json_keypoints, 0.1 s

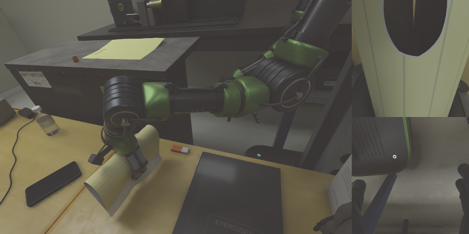R 275 -68 587, -11 -8 -99, 99 -5 -10, 126, tips 0 -75 146, 12 74 147, -12 74 147. L 517 526 827, -8 8 -99, 98 -19 -10, 1, tips 0 10 144, 12 -9 146, -12 -9 146. Camera 252 729 1219, 38 -70 -60, -91 -38 -13
{"right": {"points": [287.4, -59.2, 706.3, 202.1, -64.7, 594.8, 347.2, -72.2, 579.8], "thumb": [0.0, -74.8, 145.6], "index": [11.5, 73.6, 146.7], "middle": [-11.5, 73.6, 146.7]}, "left": {"points": [527.0, 516.0, 946.0, 527.4, 523.8, 825.8, 506.5, 527.9, 827.9], "thumb": [0.0, 9.7, 144.4], "index": [11.5, -8.9, 146.2], "middle": [-11.5, -8.7, 146.0]}}

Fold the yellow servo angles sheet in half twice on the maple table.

{"right": {"points": [287.2, -59.4, 706.3, 202.0, -64.8, 594.8, 347.1, -72.3, 579.9]}, "left": {"points": [534.3, 510.8, 942.7, 525.3, 527.5, 823.7, 506.5, 534.6, 827.9], "thumb": [0.0, 8.8, 144.4], "index": [11.5, -8.6, 146.2], "middle": [-11.5, -9.1, 146.0]}}
